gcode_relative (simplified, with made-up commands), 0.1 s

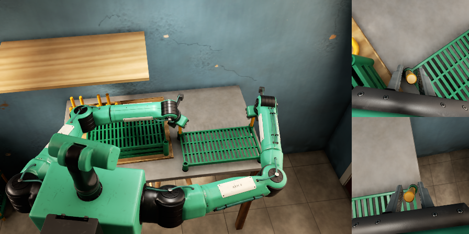R 700 -597 109, 42 10 -90, 22 -97 0, 32. L 615 -243 110, 40 -21 -89, -50 -86 -2, 32. Base. Camera -440 -330 1363, 66 7 -75, 10 -99 0

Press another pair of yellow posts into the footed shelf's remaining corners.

T1 G91 G1 X-5.0 Y-1.1 Z5.9
T2 G91 G1 X-2.6 Y1.7 Z3.2
